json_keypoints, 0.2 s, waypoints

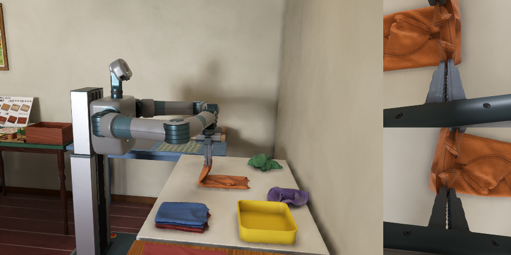R 567 -60 914, 0 14 -99, 100 1 0, 4. L 567 64 915, 0 -14 -99, -100 0 0, 4. Base. Camera 688 -1675 1472, -13 97 -22, 99 13 2
{"right": {"points": [567.0, -76.0, 1033.3, 554.7, -59.8, 914.4, 579.0, -59.7, 914.4]}, "left": {"points": [567.3, 80.7, 1034.2, 555.0, 64.2, 915.4, 578.6, 64.2, 915.3]}, "base": [0.0, 0.0, 0.000]}

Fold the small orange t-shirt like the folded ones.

{"right": {"points": [611.1, -75.8, 1033.2, 598.7, -59.5, 914.3, 624.7, -59.4, 914.4]}, "left": {"points": [611.2, 81.0, 1034.1, 601.6, 64.4, 915.2, 621.6, 64.5, 915.3]}, "base": [0.0, 0.1, 0.000]}
